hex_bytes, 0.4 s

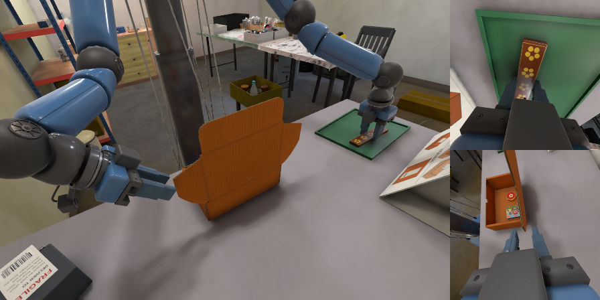R -148 304 288, 57 74 35, 51 1 -86, 30. L 489 472 646, 15 98 9, -48 0 88, 35. Base. Camera 495, -5 61 79, 100 9 0

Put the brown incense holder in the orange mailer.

800800800800800800AE282D83365A800800800A67800800800
